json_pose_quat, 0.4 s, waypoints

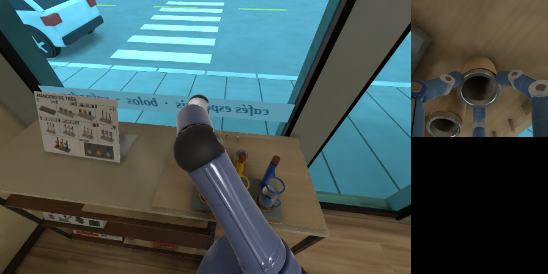R 537 250 78, 0 0 -100, 99 14 0, 52, tips 0 -34 146, 29 16 146, -30 16 146. Base. Camera 20 161 698, 69 9 -72, 12 -99 0
{"arm": {"position": [0.537, 0.250, 0.078], "rotation": [0.001, 0.657, 0.754, 0.000], "gripper": 0.052, "thumb": [0.000, -0.034, 0.146], "index": [0.029, 0.016, 0.146], "middle": [-0.030, 0.016, 0.146]}, "base": [0.000, 0.000, 0.000]}

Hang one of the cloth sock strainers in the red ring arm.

{"arm": {"position": [0.537, 0.250, 0.114], "gripper": 0.037, "thumb": [0.000, -0.027, 0.144], "index": [0.018, 0.010, 0.143], "middle": [-0.018, 0.011, 0.142]}}
